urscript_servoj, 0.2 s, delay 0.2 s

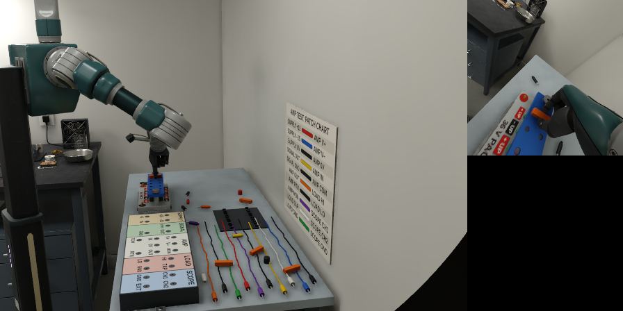R joints 47 43 -84 112 44 -44 14, 410 4 88, -1 0 -100, 49 87 -1, 2, tips 15 35 124, 16 59 125, 7 45 63, -10 43 56, -22 41 51. Torso joints 889. Base. Camera -447 -1554 627, 61 75 -26, 78 -63 -1
servoj([0.8234, 0.7500, -1.4701, 1.9522, 0.7680, -0.7684, 0.2487])
rq_move(250)
set_thumb([0.015, 0.035, 0.124])
set_index([0.016, 0.059, 0.125])
set_middle([0.007, 0.045, 0.063])
set_ring([-0.010, 0.043, 0.056])
set_little([-0.022, 0.041, 0.051])
set_torso([0.889])
set_base([0.000, 0.000, 0.0000])

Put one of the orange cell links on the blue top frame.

servoj([0.8217, 0.7515, -1.4702, 1.9539, 0.7657, -0.7682, 0.2498])
rq_move(240)
set_thumb([0.015, 0.032, 0.124])
set_index([0.016, 0.062, 0.125])
set_ring([-0.010, 0.044, 0.055])
set_little([-0.021, 0.041, 0.051])
